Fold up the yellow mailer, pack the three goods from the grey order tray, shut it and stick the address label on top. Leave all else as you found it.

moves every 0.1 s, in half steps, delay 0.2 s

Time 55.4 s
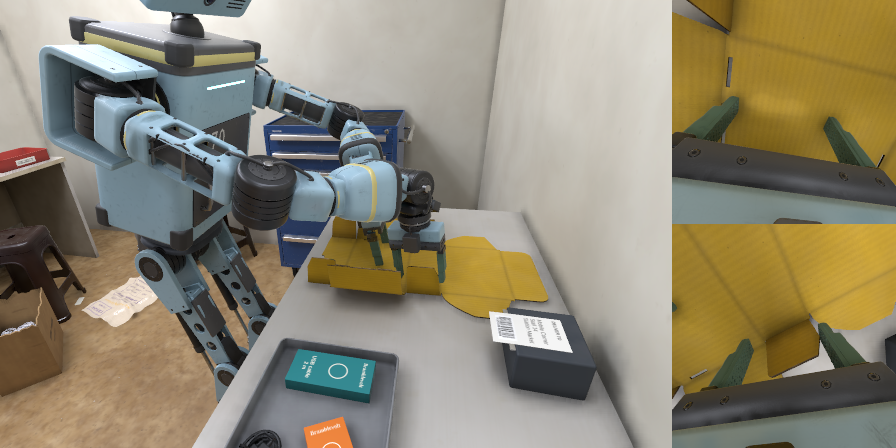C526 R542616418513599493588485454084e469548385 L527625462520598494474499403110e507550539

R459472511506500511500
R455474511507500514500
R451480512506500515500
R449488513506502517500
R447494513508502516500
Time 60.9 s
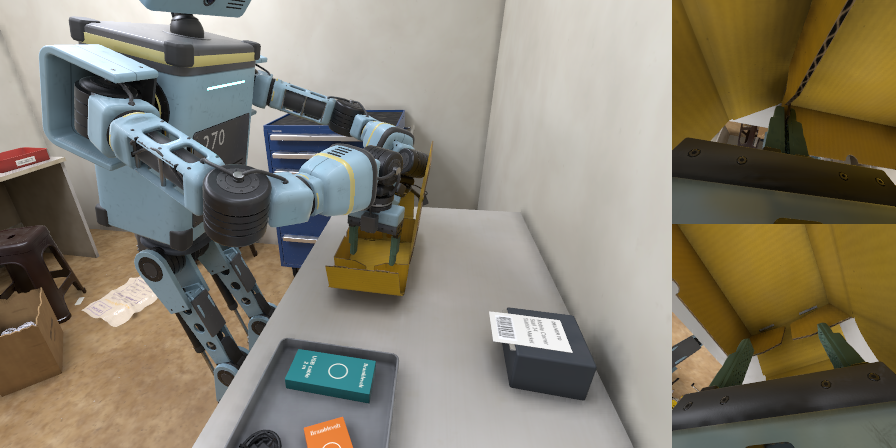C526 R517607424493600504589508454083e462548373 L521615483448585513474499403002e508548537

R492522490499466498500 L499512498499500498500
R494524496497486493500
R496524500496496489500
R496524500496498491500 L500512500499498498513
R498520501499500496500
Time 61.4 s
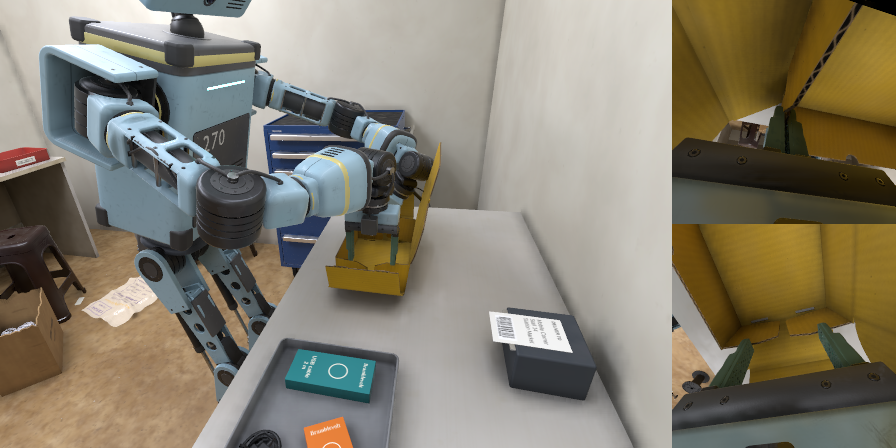C526 R516608422501600499597499474083e460548370 L521615482447584514473499404002e508548536

R496520500500500500500 L500508500499500498500
hold
R494520500501500502490 L501492497500500500540
R492518501502500506500 L506452498500500500540e510470509
R494516500501500508500 L510406498497500497531e518450525
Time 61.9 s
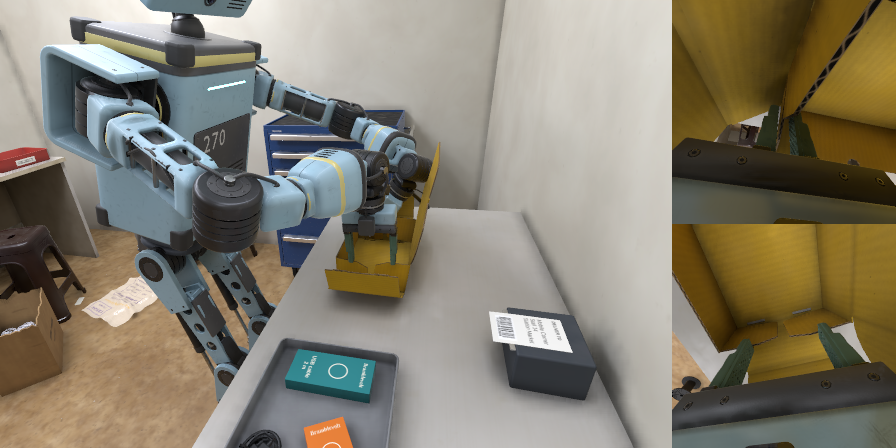C526 R516608422503600499597497474076e459548369 L520616482448584514474499403029e508548536

L515386505483498489500e514444565
R496516500 L517394517468496482500e504454603
L528414547459494477500e491464629
L537438571459494477500e472476641
L544460590459494477500
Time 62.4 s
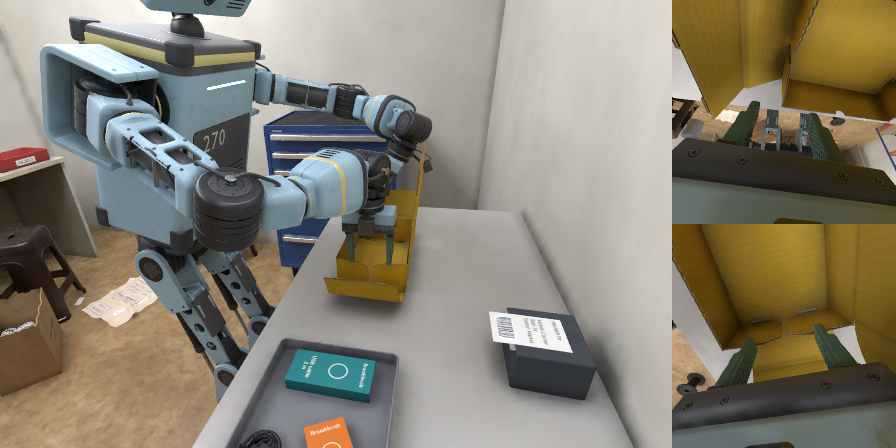C526 R515608423501600500597499474073e460548370 L525590487459591495475483405060e510536557

L547482598459494477500
L549500601459494477500
L547516596459494477500
L532552567459494475500
L517588534459494475500
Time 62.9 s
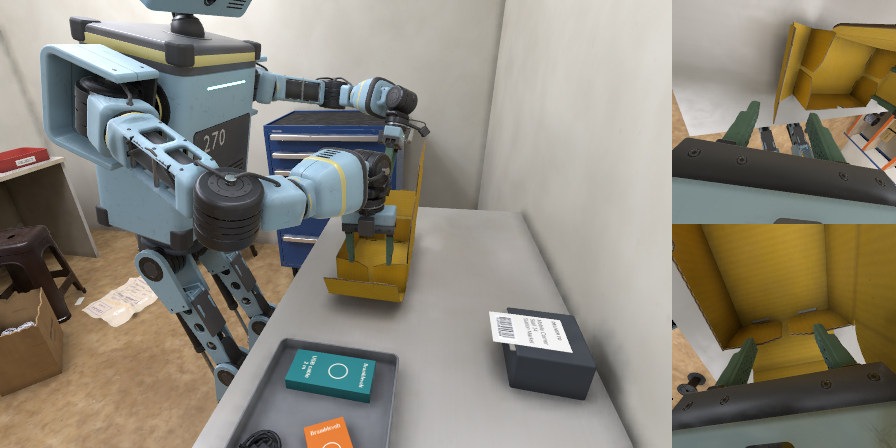C526 R515608423500600500597500474073e460548370 L537585512481589458473454415060e494535590

L503608503464494479500e454540532
L496606489472494483500
L493570488483496489500
L497528493
L501504497500500500500
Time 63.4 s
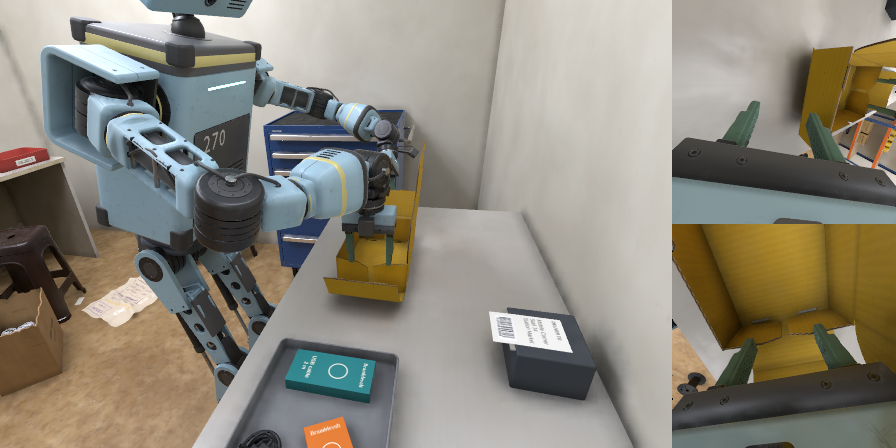C526 R515608423500600500597500474073e460548369 L538608515498575434468437430060e483545599

hold
hold
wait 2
L501502497
hold
L501502497
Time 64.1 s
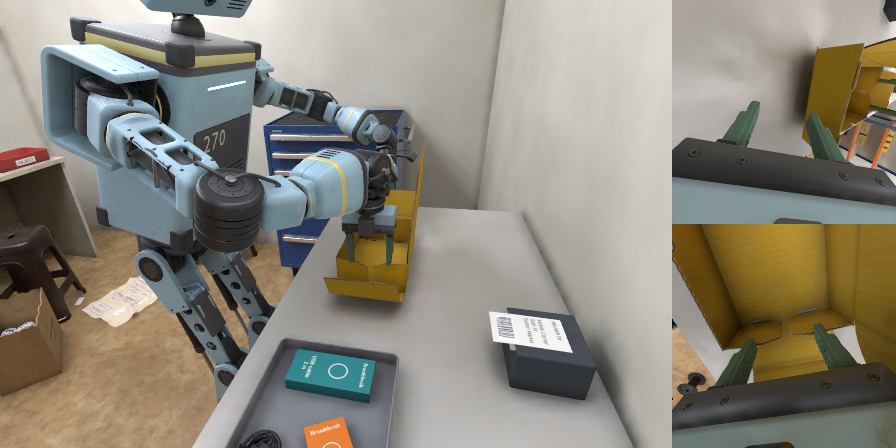C526 R515608423500600500597500474073e460548369 L538609515498575434468437430060e483545599

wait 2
L502502499
L498502484
L491502454499502498500
L487500430498502494500
L486500424
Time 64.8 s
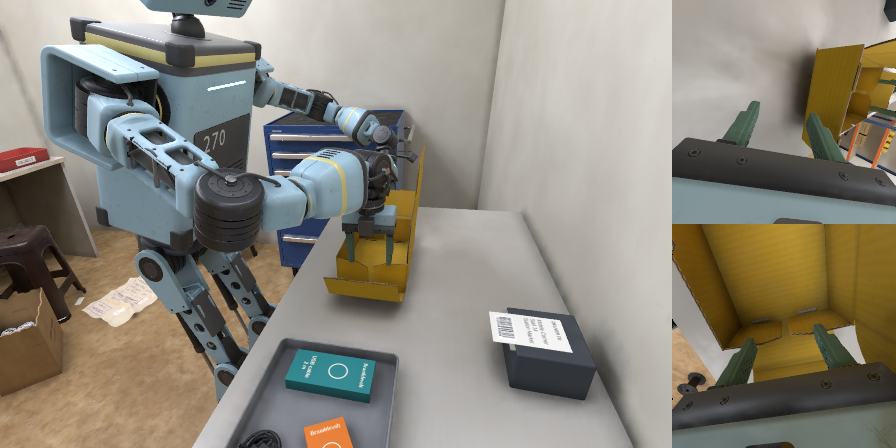C526 R515608423500600500597500474073e460548369 L538609512498575434467437430060e484546597

L484500423498500494500
L479500416498500490500e521510471
L475500416497500486500e520510469
L475500422497502486500
L477508434503500486500
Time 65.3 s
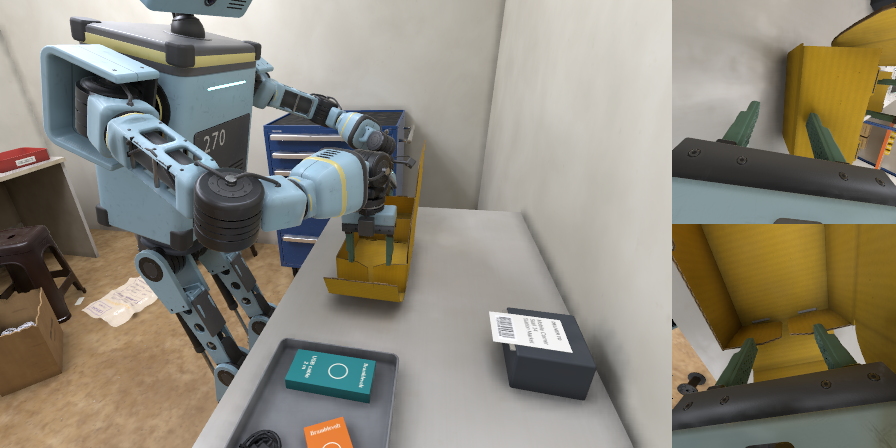C526 R515608423500600500597500474073e460548370 L533608491503573432462438432061e489549589

L478512442513496484500
L482518453525490482495
L495528470538484477500
L504534488546478474487
L511532500550474473500
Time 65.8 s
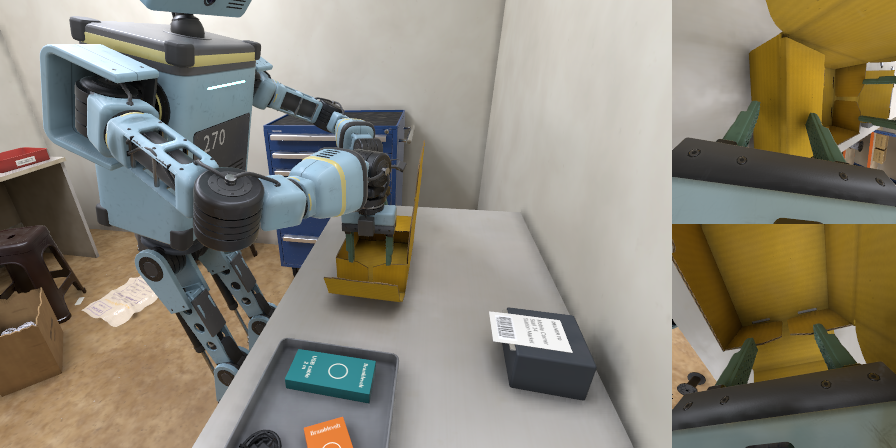C526 R515608423500600500597499474073e460548370 L528609476518578440457451424055e494554579

L510532503548472475490
L516536509542476480484
L516544509530484489490
L512544510518490496495
L509544512508496499489e498510490
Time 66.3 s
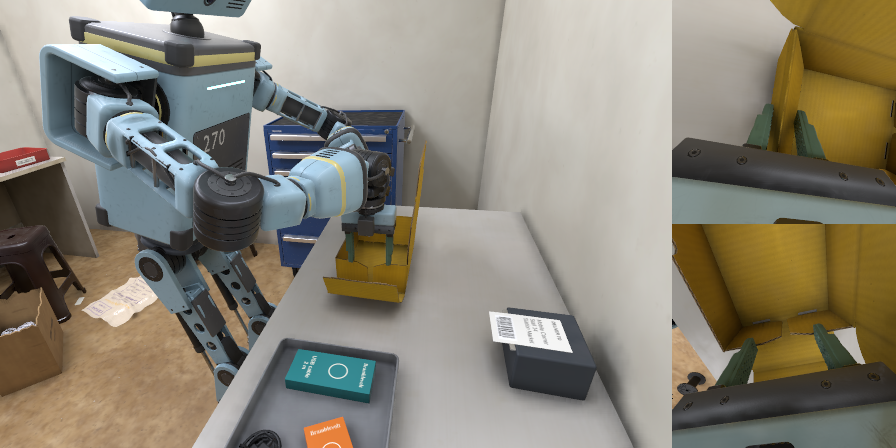C526 R515608422500600500597499474073e460548370 L530616476543587478469492405027e498559565

L507528512
L504516509501500502492
L504512509503498501492
L502512506503498501495
L503510503503498501495
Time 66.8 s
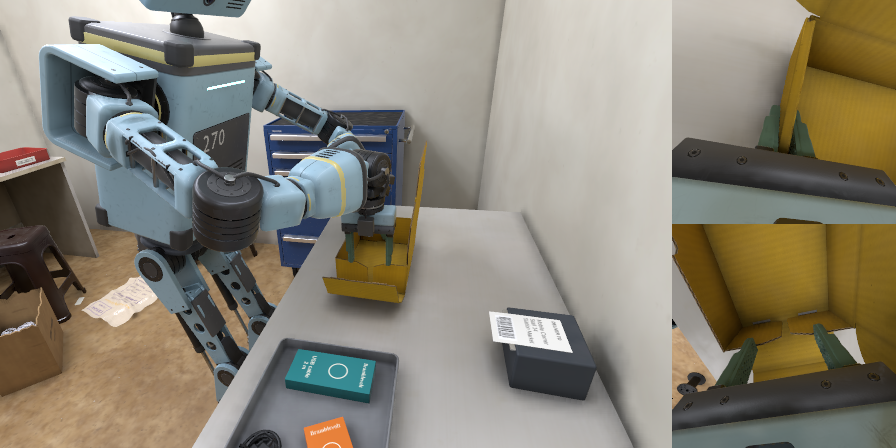C526 R515608422500600500597499474073e460548369 L532621478546588486472499404010e499560562

L503510503501498502495
hold
hold
hold
hold
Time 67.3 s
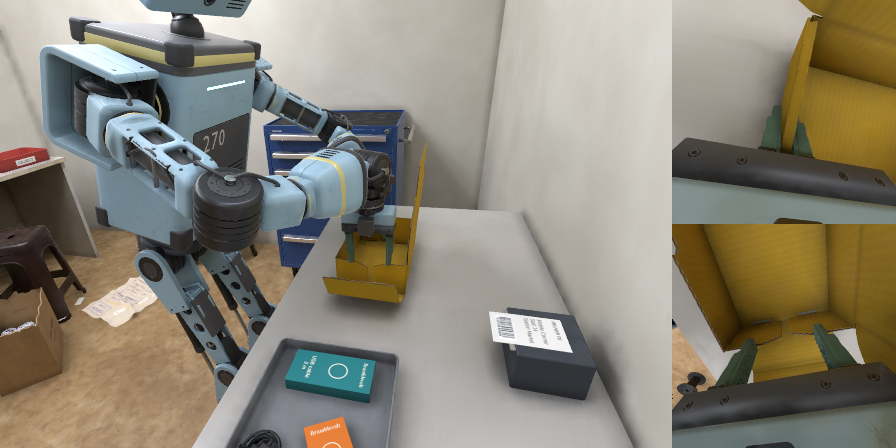C526 R515608422500600500597499474073e460548370 L532621478546588486472499404008e499560562

L503510503500498500500
L505512502502500499508
L506512500506502498500
L508518499
L508526499
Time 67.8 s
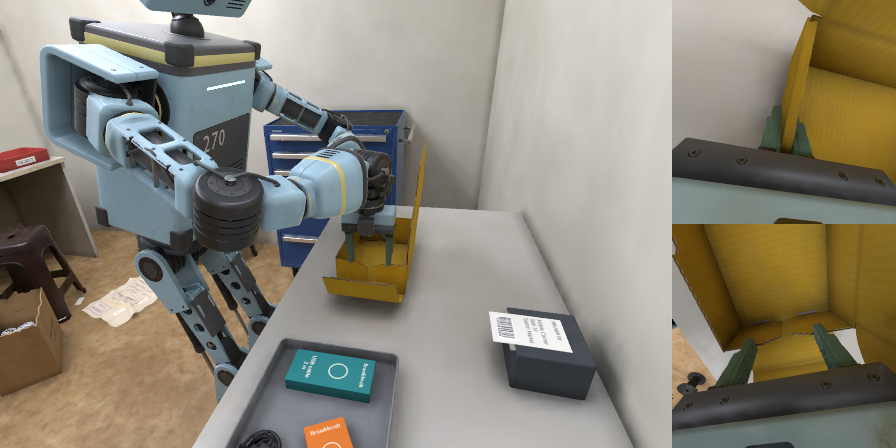C526 R515608422500600499597499474073e460548370 L532621478546588486472500404009e499560561

R496490495505510502497 L506534500
R490442485515526505500 L504542500504500500508
R485406465526544505497e464468443 L505544502
R471404447533560507500 L505540502
R466430425538570509497 L505530502503498497500
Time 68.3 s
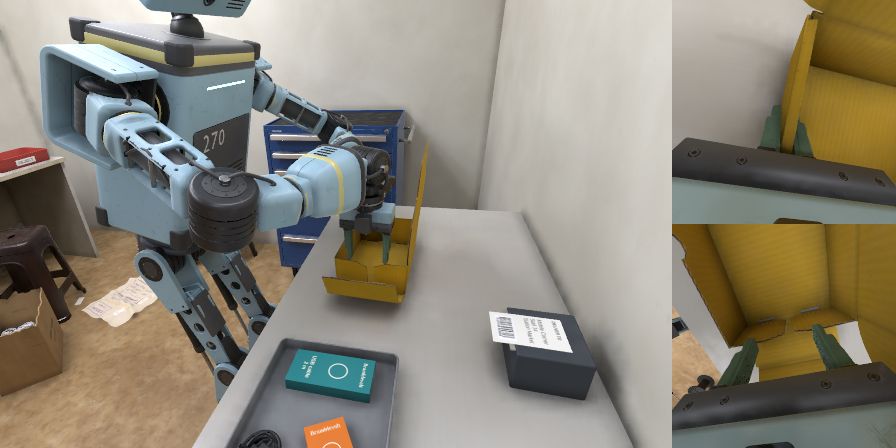C526 R513600421499600506592503462067e456545363 L532622478545588486470500404010e499561561

R472460404540574511500 L504518500499498498500
R482482389543574512497 L504512499
R485494386542574510500
R489522402540574511500
R492562434540572511500e414510475
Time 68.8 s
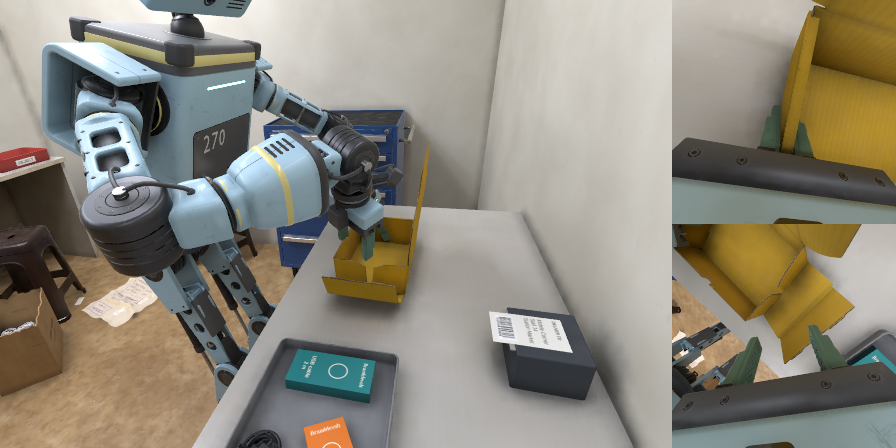C526 R506587397507592540550531419061e429543344 L532622477545588486470500404009e499561560

R497596469538568509500e432524489 L503512503
R502612499533560507500e452538503
R503592514523544504500
R502548510511522502500
hold
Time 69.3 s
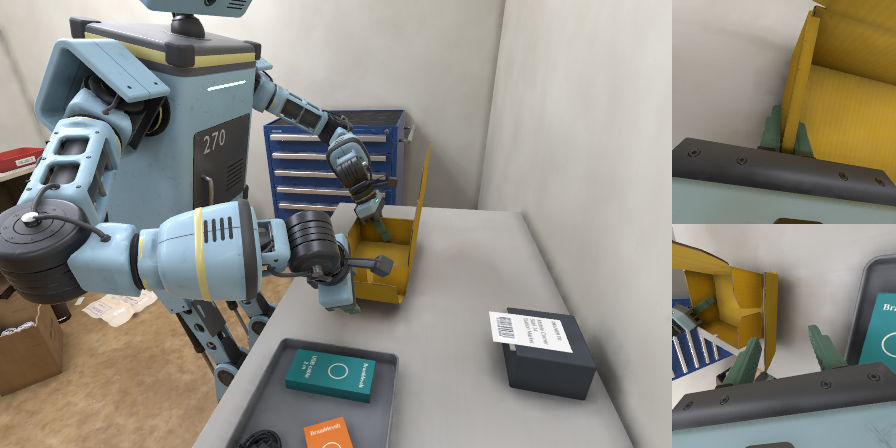C526 R504607386531577556495560421061e413550342 L533622477544589486471500404009e499561560

R501506504
hold
R499502496
R495496487
R494490479
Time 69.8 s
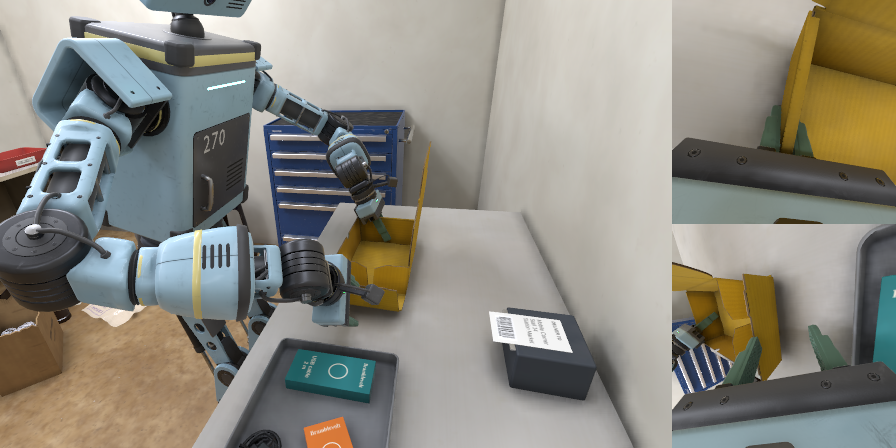C526 R504609387534575557490563423061e412550342 L533622477544588486471500404009e499561560

R493488475
R494490479
hold
hold
hold
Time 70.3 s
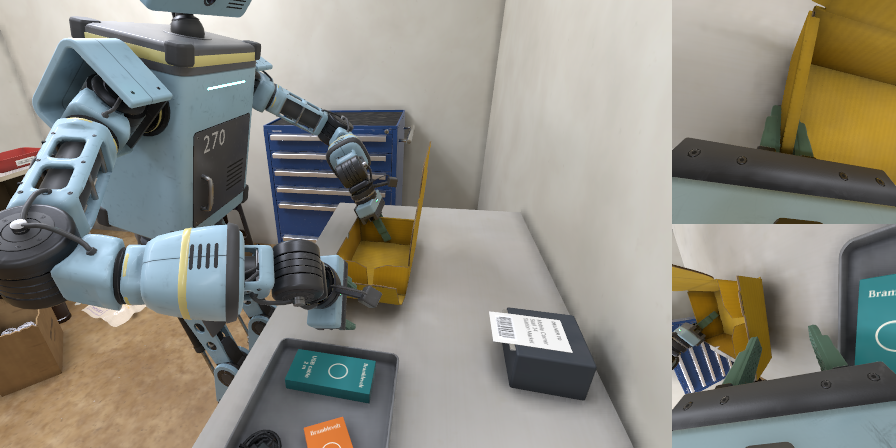C526 R502607382534575557491562422061e410548341 L533622477544588486471500404009e499561560

hold
hold
R502502499
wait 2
R500520506507498495500
R500536517512498493506
R507534540516498492500
R517518562515496490507
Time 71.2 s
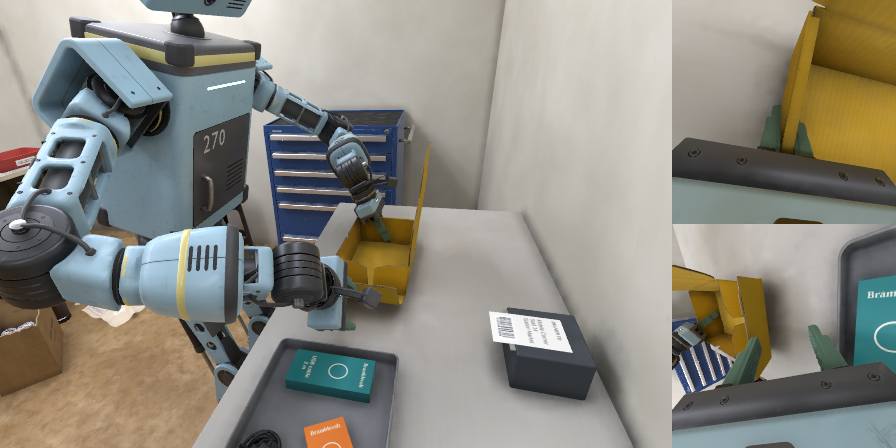C526 R502610383534573559492565424064e410551342 L533622477544588486471500404009e499561560

R521512578
R525508583504500499500e530520517
R522504577501500497500
R520498570497500497491
R517488562489502498500
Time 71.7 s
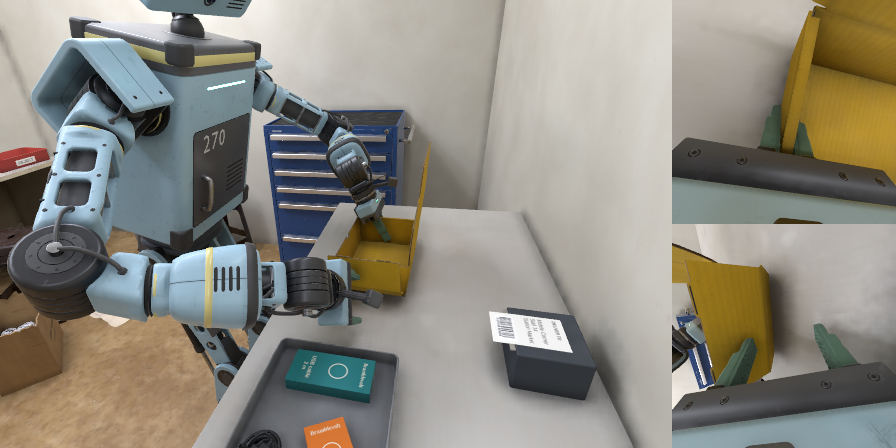C526 R507614401537565566497572431074e416558346 L533622477544588486471500404009e499561560

R515482552480504499500
R509490531485504499500
R504498509
R499504498
hold
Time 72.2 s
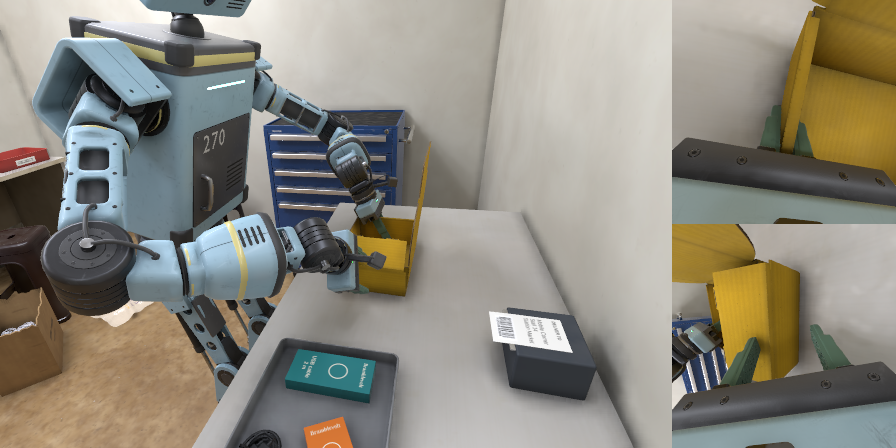C526 R511609413541570559497566425065e421557347 L533622477545588486471500404009e499561560

hold
hold
R507504523490502497495 L503512503499500498505
R513502546483504494500
R517506556476504494500
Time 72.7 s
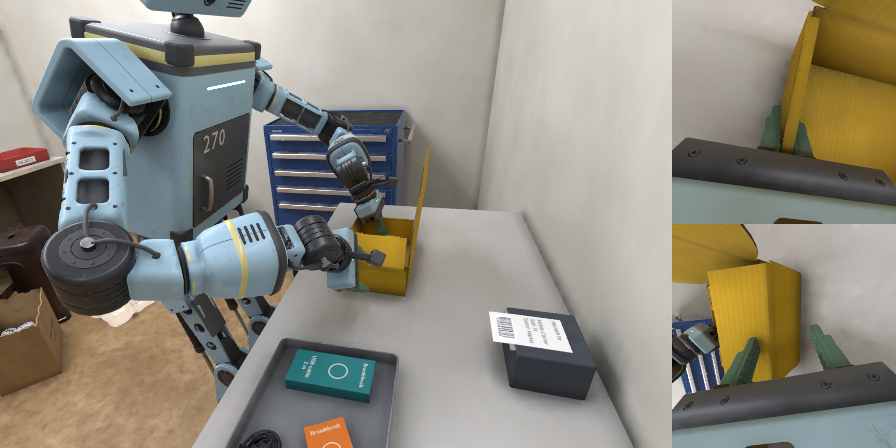C526 R511609413541570559497565424064e422557348 L533622477545588486471500404009e499561560

R515512552473508495494
R514524537460516500500
R511536513446524503487
R509536496439528504500
R507534491441528503490
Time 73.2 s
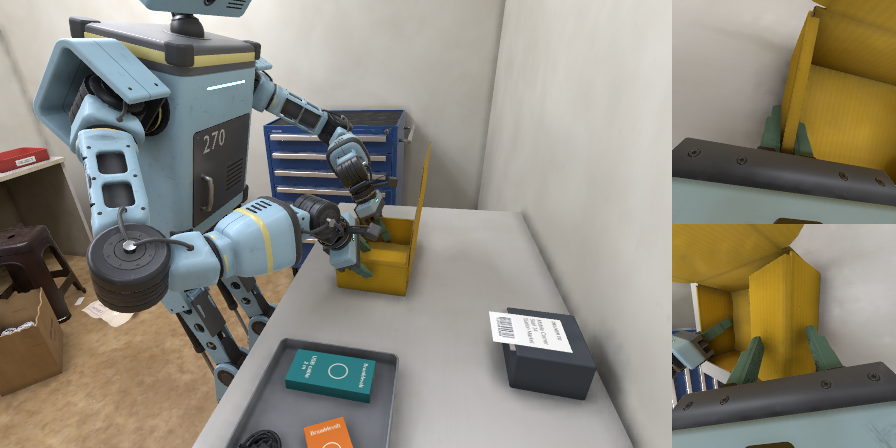C526 R514611425547579539494547412055e430562354 L533622477544588486471499404009e499561560

R509534484452526503484
R511542483466520506490e538512544
R507546485481512507493 L500512500499500496500
R506546487493504505490
R500536489
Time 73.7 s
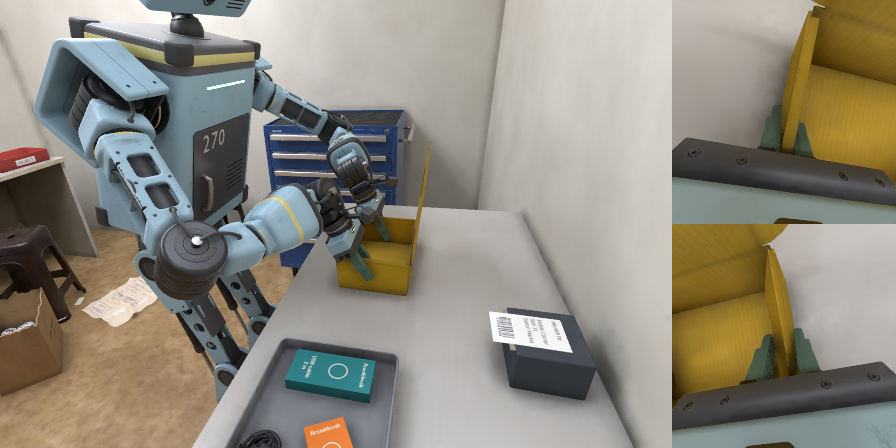C526 R516619423547587487472501404022e444568369 L533622478544589487471500404009e499561560

R499522492501500502492
R499512492501500502492
R500512496501500502494
R501510497500500500495
R501510497
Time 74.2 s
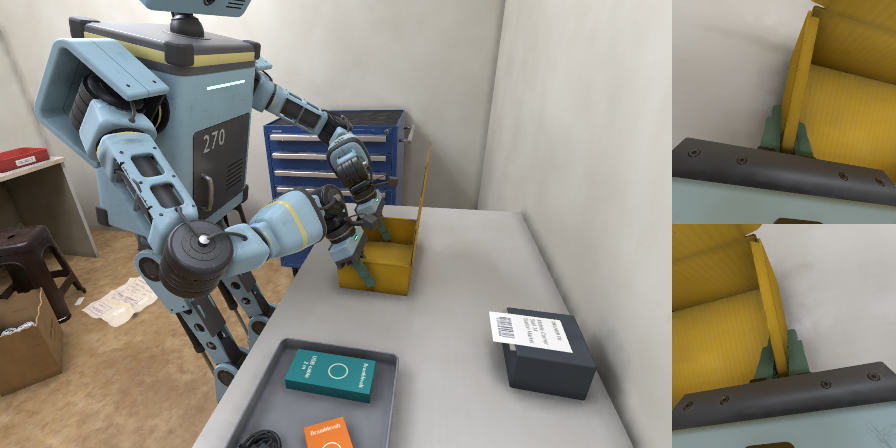C526 R516622421546588486471499404009e444568369 L533622478544589487472500404009e499561560

hold
R501510497500502500500
hold
hold
hold
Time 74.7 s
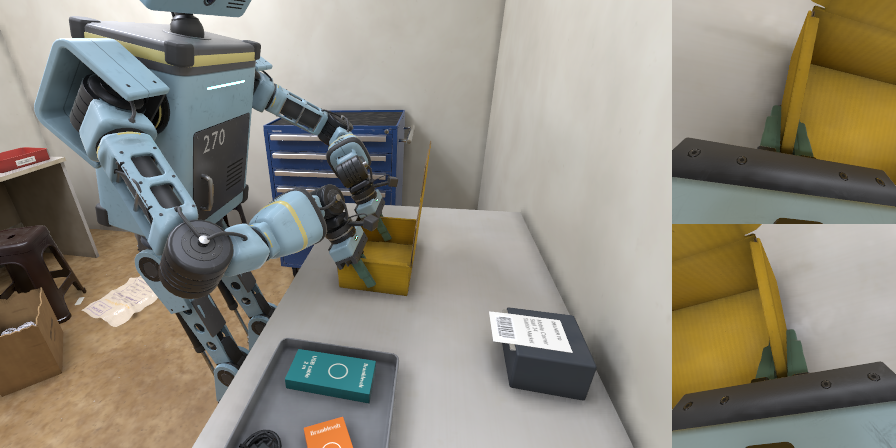C526 R516622421546588485472499404009e444568369 L533622478544589487472500404009e499561560

R503512497498500501508 L505510496499500496521
R507514495496498501500 L507502495499500496540
R507522495 L500468496499500496538e508486505
R505530496496500501500 L491428499e514470510
R502538495 L485398499e518462508
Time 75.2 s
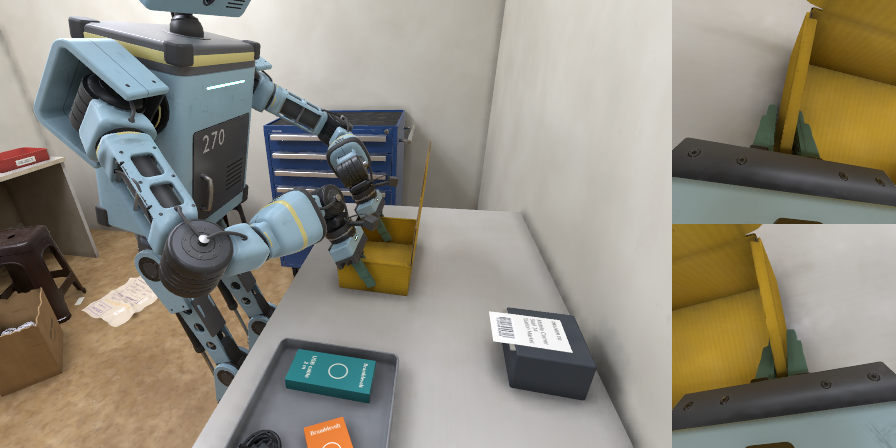C526 R517622421546588485473498404009e444568369 L533621477545588486472499404033e499560560

R502544493 L483392500500502500500e519458510
R502544493496502501508 L503400520495518498500e509450548
R502538495 L530414546487538494497
R502524495499502498500 L550442571483552494500
R503514497500502496500 L560464580480558493497
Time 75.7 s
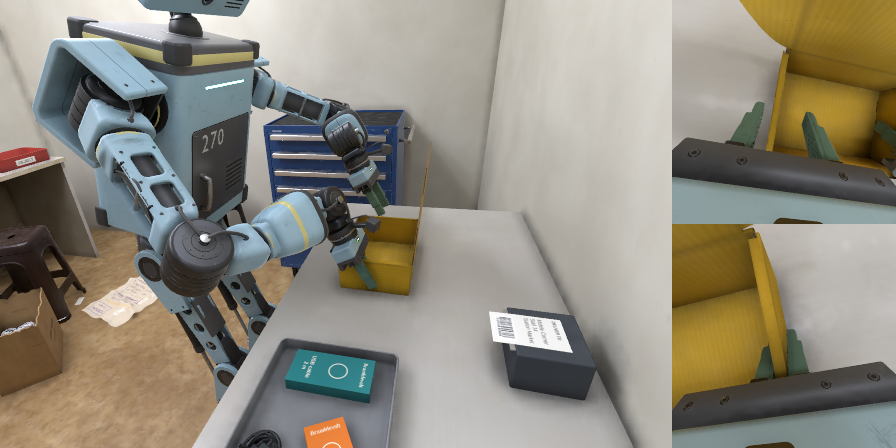C526 R517623421545588486473498404010e445568370 L531595479546586479463497407050e501547571

R503510497 L558476574481552490500e446448606
L550482560482544492497e457452574
L547488551485540493500
L554488535486538492497
L561494514487538494500
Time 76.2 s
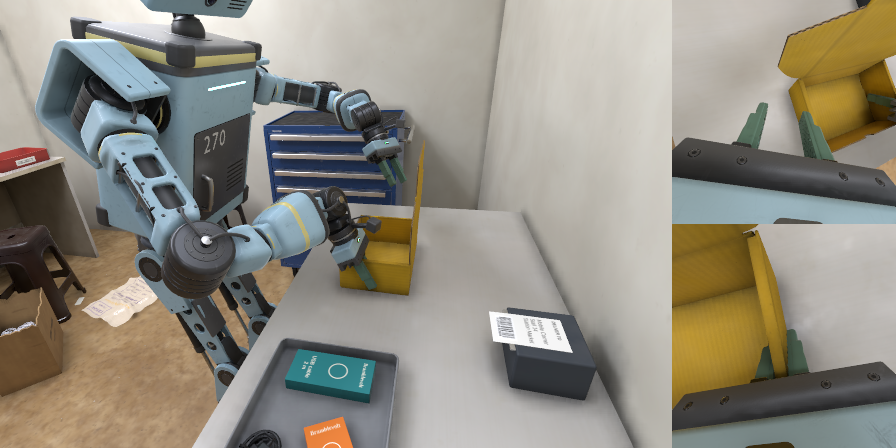C526 R517623421545588486473499404010e444569369 L544586497535577446425488435041e490535596

L566494499487538494497
L563496487486540492500e528536455
L559500469485542493497e534554432
L558504455485544493500
L546506434486536492500
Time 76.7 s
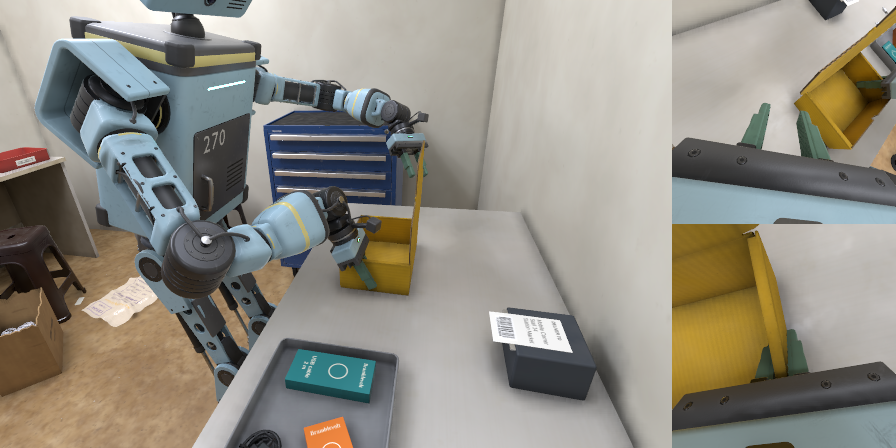C526 R517623421545588486473499404010e444568369 L561584499517567428407487466032e495542587

L525516407492522495500
L506516414497510497500
L502508454
L504504492502500499497
hold
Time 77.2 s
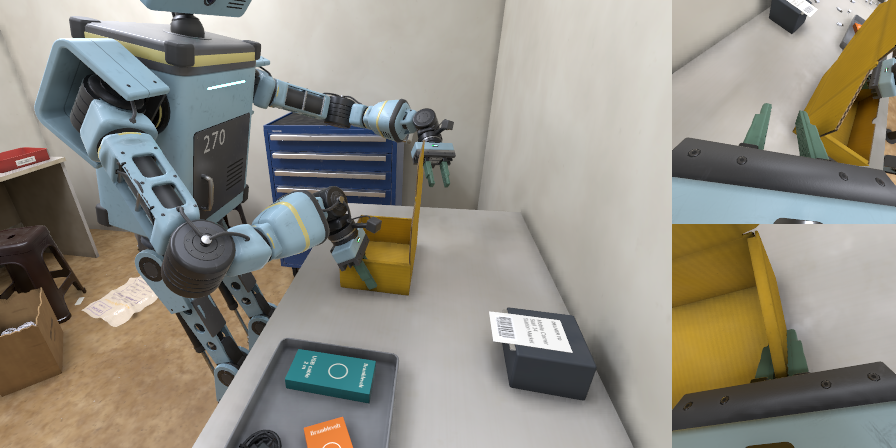C526 R517623421545588486473499404010e444568370 L568586480501560420401489490032e503548566

L501502502500500500500
L500502500
hold
hold
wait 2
L503502501
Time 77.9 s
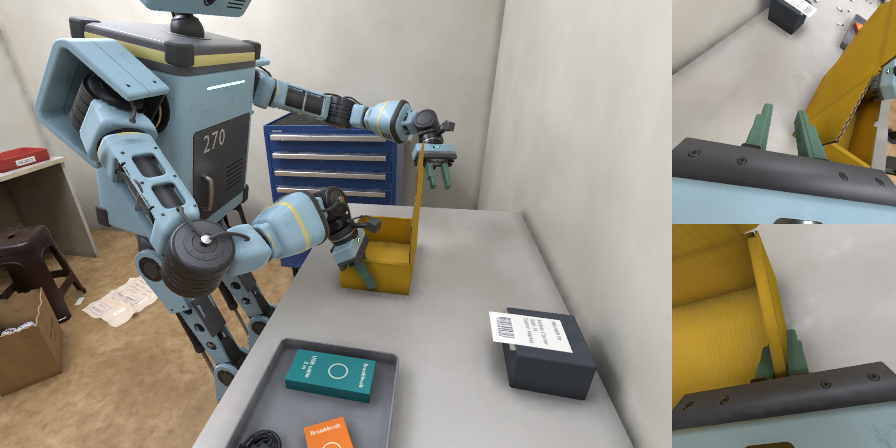C526 R517623421545588486473499404010e444568369 L568586480502560420401490490029e503548567

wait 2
L500502500
hold
R503512497500502496505 L496502501499502498516
L473498512497508493500
L446494522495516487528
L435496516494526489500e480504544
